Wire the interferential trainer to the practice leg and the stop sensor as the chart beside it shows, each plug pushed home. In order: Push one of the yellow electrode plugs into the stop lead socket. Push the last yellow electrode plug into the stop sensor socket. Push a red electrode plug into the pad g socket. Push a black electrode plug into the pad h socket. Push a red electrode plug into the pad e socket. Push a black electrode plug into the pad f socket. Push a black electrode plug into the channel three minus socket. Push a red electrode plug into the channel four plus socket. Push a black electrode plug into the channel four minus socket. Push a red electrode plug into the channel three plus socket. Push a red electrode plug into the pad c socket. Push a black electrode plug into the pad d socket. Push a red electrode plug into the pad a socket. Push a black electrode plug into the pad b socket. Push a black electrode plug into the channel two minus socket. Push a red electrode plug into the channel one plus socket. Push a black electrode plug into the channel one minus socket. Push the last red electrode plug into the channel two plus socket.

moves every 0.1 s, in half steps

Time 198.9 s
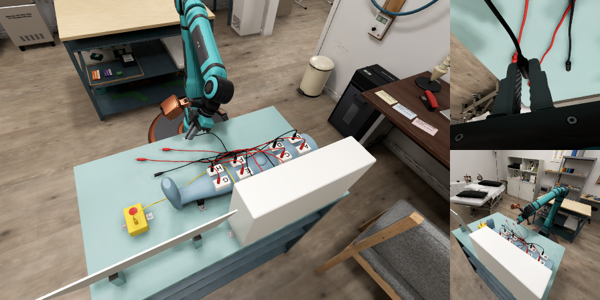C552 R476678401454586479542501409011

R611456489499452498500
R609456490500452497500
R609458490500454497500
R608458488500454497500
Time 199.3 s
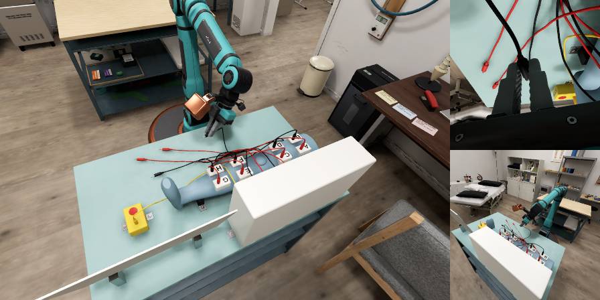C552 R495670398462586467567501425011

R608458486499454498500
R608456486499454498500
R608456486499452498500
R607456484500452497500
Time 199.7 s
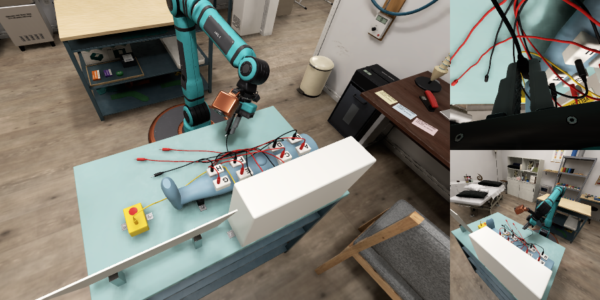C552 R515663396473586457585501448011

R604458484500452497500
R606458483500454497500
R606456483499454498500
R606456483499454498500
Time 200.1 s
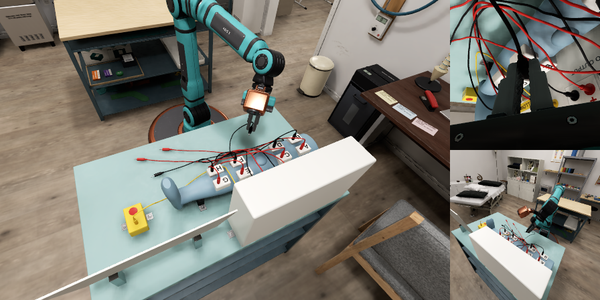C552 R534655393486586452597501474011

R605456481499454498500
R604456479499454498500
R605458478499452498500
R597468474500454497500
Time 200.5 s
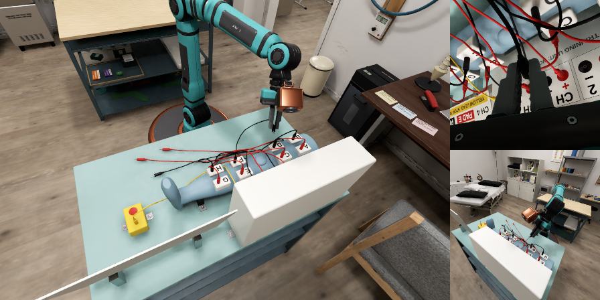C552 R552648389500586449600501503011

R588480469500456497500
R567502459500460497500
R550522450499462498500
R534540443499464498500
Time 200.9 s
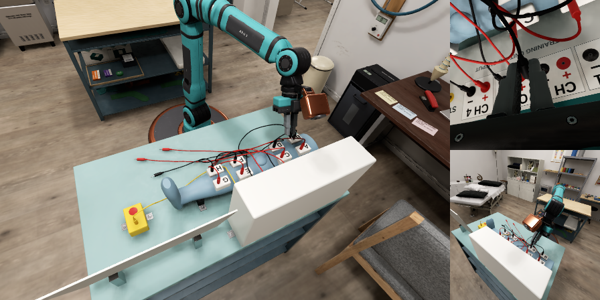C552 R564649381513586451596500527011

R527548441499468498500
R521550443499474498500
R520546448500480500500
R517538456500486500500
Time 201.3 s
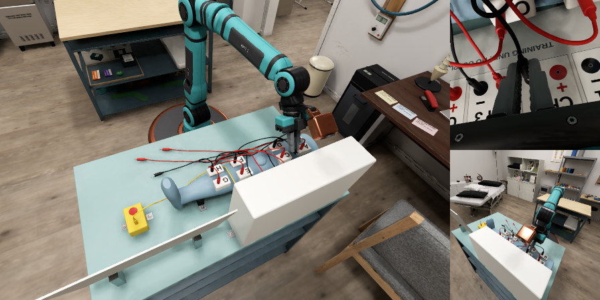C552 R569658371521586454591500542011

R516532465
R511522476
R508514484499500498500
R504506492
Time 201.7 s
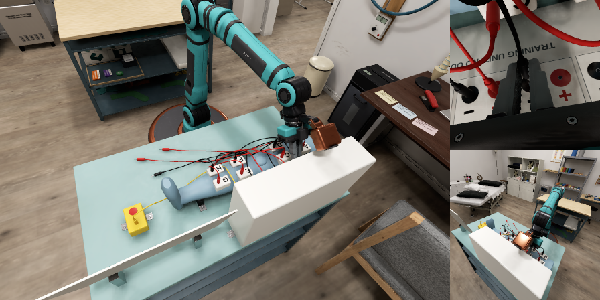C552 R571662366522586455590500544011

hold
hold
hold
R500496500
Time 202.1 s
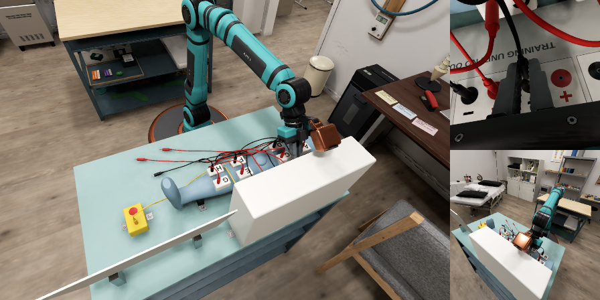C552 R571663366523586454590500544011

R502496496
R504496492
R504496489
R504496489
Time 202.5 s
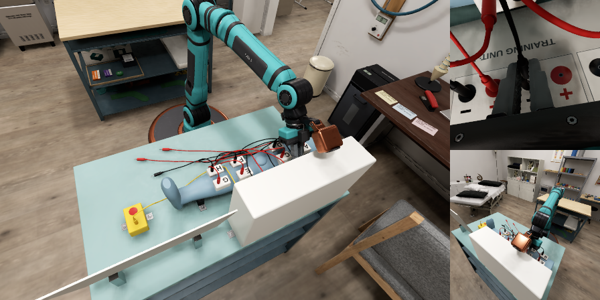C552 R572662365523586454590500544011

R505498491
R505498491
R505498491
R505498491
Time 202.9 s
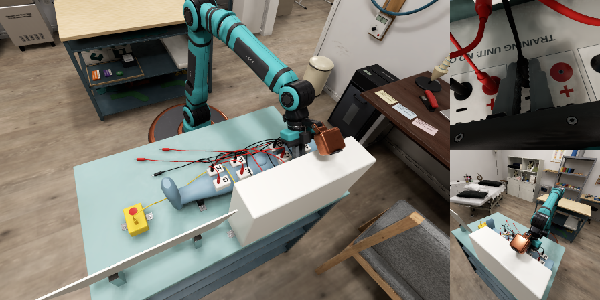C552 R573662363522586455590500544011

R504498489
R506496488
R506496488
R506496488
